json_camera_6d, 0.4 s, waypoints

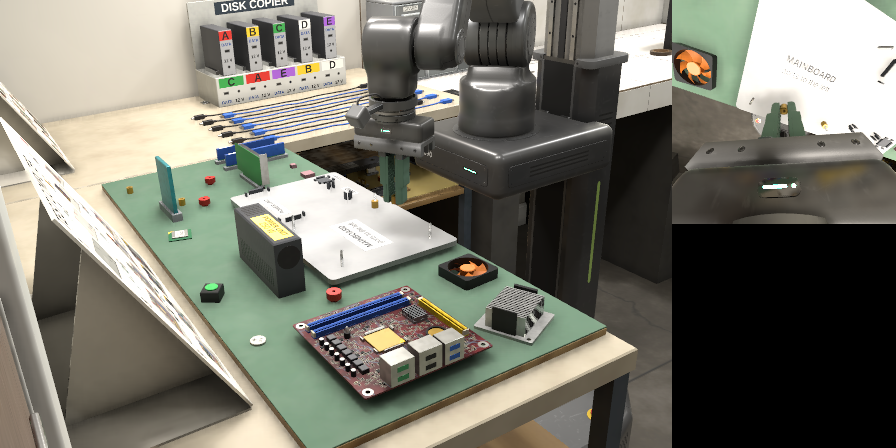R 90 -45 1055, 6 91 41, -84 -18 51, 10. Base. Camera 483, -6 -91 -41
{"arm": {"position": [0.090, -0.045, 1.055], "rotation": [-0.540, 0.375, -0.754, -0.840, -0.181, 0.512], "gripper": 0.010}, "base": [0.000, 0.000, 0.000]}

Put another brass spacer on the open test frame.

{"arm": {"position": [0.138, -0.026, 1.031], "rotation": [-0.540, 0.374, -0.754, -0.839, -0.174, 0.515], "gripper": 0.000}, "base": [0.000, 0.000, 0.000]}
